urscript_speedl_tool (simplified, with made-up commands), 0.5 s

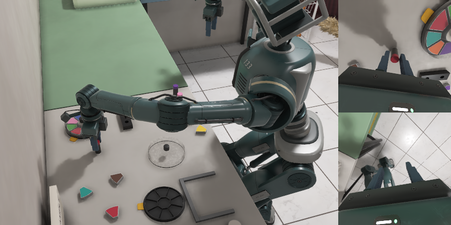R 189 765 1494, 1 100 0, 43 0 90, 60. L -251 896 903, 0 100 1, 8 -1 100, 29. Base. Camera 938, 0 64 77, 100 0 0

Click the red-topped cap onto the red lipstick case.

right: speedl(in_tool([0.000, 0.000, 0.000, 0.00, 0.00, 0.00]), a=5)
right: rq_move(115)
left: speedl(in_tool([0.000, 0.002, 0.003, 0.00, 0.00, 0.00]), a=5)
left: rq_move(228)
set_base([0.000, 0.000, 0.000])
